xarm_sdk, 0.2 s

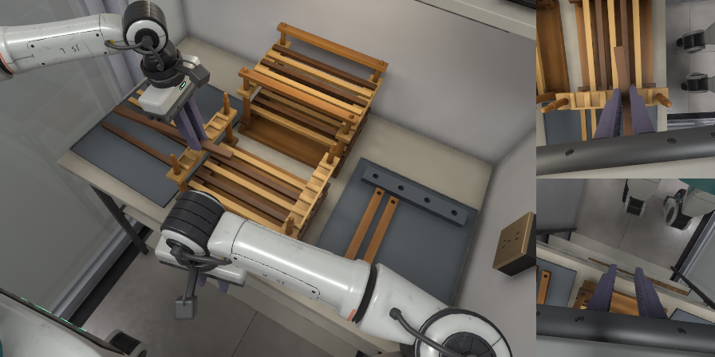R 300 -131 186, 0 0 -100, -13 99 0, 31. L 540 29 220, 0 -21 -98, -100 2 0, 15. Base. Camera 167 -266 846, 48 17 -86, 40 -92 4
right.set_servo_cartesian([300.0, -131.4, 186.3, 179.9, 0.2, -172.2])
right.set_gripper_position(205)
left.set_servo_cartesian([539.7, 28.5, 219.5, 180.0, -12.0, -91.0])
left.set_gripper_position(98)
base.move(0.0, 0.0, 0.0)

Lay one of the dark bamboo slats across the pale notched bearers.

right.set_servo_cartesian([299.7, -131.6, 186.5, 179.9, 0.2, -172.2])
left.set_servo_cartesian([539.4, 28.4, 220.2, 180.0, -12.1, -91.5])
left.set_gripper_position(0)
base.move(8.2, 0.3, -6.0)
